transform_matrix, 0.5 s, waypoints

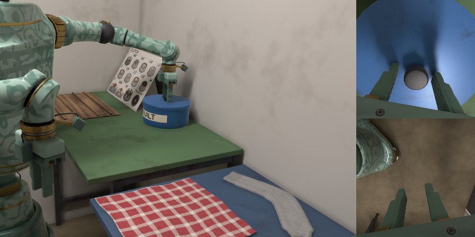R 328 -293 137, 0 0 -100, 87 -49 0, 30. L 415 610 114, 0 0 -100, 50 -86 0, 53. Base. Camera 703 -902 537, -14 94 -32, 98 17 7
right matrix: 0.493 0.870 -0.002 0.328 0.870 -0.493 0.000 -0.293 -0.001 -0.002 -1.000 0.137; gripper: 0.030
left matrix: 0.864 0.503 -0.003 0.415 0.503 -0.864 -0.001 0.610 -0.003 0.000 -1.000 0.114; gripper: 0.053
base: 0.000 0.000 0.000

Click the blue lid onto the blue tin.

right matrix: 0.491 0.871 -0.002 0.328 0.871 -0.491 0.000 -0.293 -0.001 -0.002 -1.000 0.137
left matrix: 0.864 0.503 -0.003 0.400 0.503 -0.864 -0.001 0.594 -0.003 0.000 -1.000 0.163
base: 0.000 0.000 -0.001
